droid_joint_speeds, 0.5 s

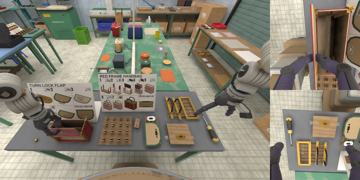R joints 121 54 -127 119 -72 10 61, 332 -361 302, 0 0 -100, 0 100 0, 126, tips 0 -74 146, 0 74 147. L joints 99 61 -124 112 -66 -3 -42, 301 402 193, -5 0 -100, 100 0 -5, 0, tips 0 7 145, 0 -7 146. Torso joints 666. Base. Head 0 48. Camera 94 0 734, 67 0 -74, 0 -100 0

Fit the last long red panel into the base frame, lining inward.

[0.00, 0.00, 0.00, 0.00, 0.00, 0.00, 0.00, 0.00, 0.000, 0.000, 0.000, 0.000, 0.000, 0.000, -0.37, -0.13, -0.02, -0.28, 0.32, -0.12, -0.15, 1.00, 0.000, 0.000, 0.000, 0.000, 0.000, 0.000, 0.000, 0.000, 0.000, 0.000, 0.00, 0.00]
